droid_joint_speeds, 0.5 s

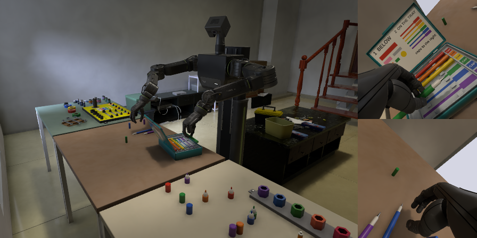R joints 82 17 -97 72 50 -63 72, 651 -40 77, 0 0 -100, 100 -6 0, 21, tips 13 22 104, 20 57 106, 5 56 105, -8 34 55, -18 33 50. L joints 93 66 -111 100 64 -39 39, 559 320 81, 0 0 -100, -98 17 0, 7, tips 12 -29 105, 20 -48 105, 6 -48 105, -8 -35 48, -18 -35 42. Torso joints 658. Base. Camera 1236 1161 517, -56 -77 -31, -81 59 0

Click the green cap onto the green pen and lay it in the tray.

[0.00, 0.00, 0.00, -0.01, 0.00, 0.00, 0.00, 0.74, 0.000, 0.000, 0.000, 0.000, 0.000, 0.000, 0.000, 0.000, 0.000, 0.000, 0.000, 0.000, 0.000, 0.000, 0.000, 0.00, 0.00, 0.00, -0.01, 0.02, 0.02, -0.03, 1.00, 0.000, 0.000, 0.000, 0.000, 0.000, 0.000, 0.000, 0.000, 0.000, 0.000, 0.000, 0.000, 0.000, 0.000, 0.000, 0.000, 0.155, -0.064, 0.258]
